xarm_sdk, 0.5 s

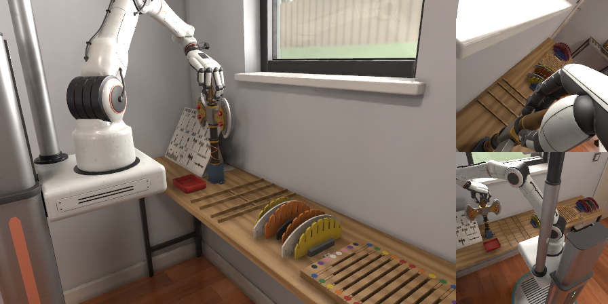R 578 300 377, 2 1 -100, 18 -98 0, 23, tips 21 44 176, 33 86 177, 9 89 177, -15 61 79, -31 59 72. Base. Camera -131 -900 555, 52 80 -29, 83 -55 -4
arm.set_servo_cartesian([578.5, 299.6, 377.0, -179.8, -1.0, 10.1])
arm.set_gripper_position(143)
arm.move_thumb(20.6, 43.6, 176.3)
arm.move_index(33.4, 86.3, 177.4)
arm.move_middle(8.7, 89.3, 177.4)
arm.move_ring(-14.6, 61.2, 79.5)
arm.move_little(-31.2, 59.5, 71.9)
base.move(0.0, 0.0, 0.0)

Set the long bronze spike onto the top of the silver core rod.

arm.set_servo_cartesian([579.1, 299.9, 376.7, -179.9, -0.1, -30.0])
arm.set_gripper_position(50)
arm.move_thumb(25.4, 77.3, 163.6)
arm.move_index(30.8, 72.3, 172.5)
arm.move_middle(8.0, 71.1, 169.4)
arm.move_ring(-15.0, 61.7, 79.1)
arm.move_little(-30.3, 58.9, 72.4)
base.move(0.0, 0.1, 0.0)
